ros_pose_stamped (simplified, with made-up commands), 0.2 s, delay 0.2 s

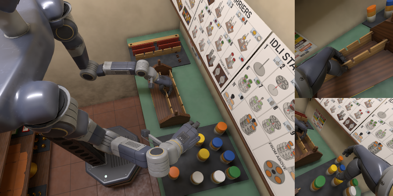R 479 -265 242, 32 20 -93, 80 48 37, 71, tips 15 4 125, 23 90 126, 6 90 125, -10 40 66, -21 39 60. L 491 63 58, 3 -18 -98, -100 6 -4, 2, tips 15 -38 124, 23 -55 125, 6 -54 126, -10 -43 56, -22 -41 51. Base. Camera 308 -485 944, 6 52 -85, 97 -22 -6
right_pose: {position: {x: 0.4790, y: -0.2647, z: 0.2421}, orientation: {x: 0.483, y: 0.855, z: 0.166, w: 0.091}}
right_gripper: {position: 0.0709}
right_thumb: {thumb_x: 0.0151, thumb_y: 0.0039, thumb_z: 0.1248}
right_index: {index_x: 0.0234, index_y: 0.0899, index_z: 0.1256}
right_middle: {middle_x: 0.0062, middle_y: 0.0897, middle_z: 0.1252}
right_ring: {ring_x: -0.0099, ring_y: 0.0400, ring_z: 0.0658}
right_little: {little_x: -0.0211, little_y: 0.0391, little_z: 0.0595}
left_pose: {position: {x: 0.4913, y: 0.0634, z: 0.0582}, orientation: {x: 0.680, y: -0.727, z: 0.077, w: 0.052}}
left_gripper: {position: 0.0015}
left_thumb: {thumb_x: 0.0148, thumb_y: -0.0378, thumb_z: 0.1242}
left_index: {index_x: 0.0232, index_y: -0.0549, index_z: 0.1250}
left_middle: {middle_x: 0.0063, middle_y: -0.0538, middle_z: 0.1258}
left_ring: {ring_x: -0.0099, ring_y: -0.0429, ring_z: 0.0561}
left_little: {little_x: -0.0218, little_y: -0.0415, little_z: 0.0507}
base: {forward: 0.0000, left: 0.0000, turn_left: 0.000}

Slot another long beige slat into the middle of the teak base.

right_pose: {position: {x: 0.4792, y: -0.2647, z: 0.2421}, orientation: {x: 0.483, y: 0.855, z: 0.166, w: 0.092}}
right_gripper: {position: 0.0715}
right_thumb: {thumb_x: 0.0153, thumb_y: 0.0031, thumb_z: 0.1247}
right_index: {index_x: 0.0234, index_y: 0.0897, index_z: 0.1256}
right_middle: {middle_x: 0.0064, middle_y: 0.0901, middle_z: 0.1252}
right_ring: {ring_x: -0.0107, ring_y: 0.0401, ring_z: 0.0661}
right_little: {little_x: -0.0214, little_y: 0.0391, little_z: 0.0592}
left_pose: {position: {x: 0.4909, y: 0.0634, z: 0.0565}, orientation: {x: 0.680, y: -0.727, z: 0.076, w: 0.053}}
left_gripper: {position: 0.0097}
left_thumb: {thumb_x: 0.0149, thumb_y: -0.0331, thumb_z: 0.1245}
left_index: {index_x: 0.0235, index_y: -0.0595, index_z: 0.1251}
left_middle: {middle_x: 0.0065, middle_y: -0.0585, middle_z: 0.1260}
left_ring: {ring_x: -0.0102, ring_y: -0.0423, ring_z: 0.0558}
left_little: {little_x: -0.0214, little_y: -0.0415, little_z: 0.0506}
base: {forward: 0.0001, left: 0.0000, turn_left: 0.000}
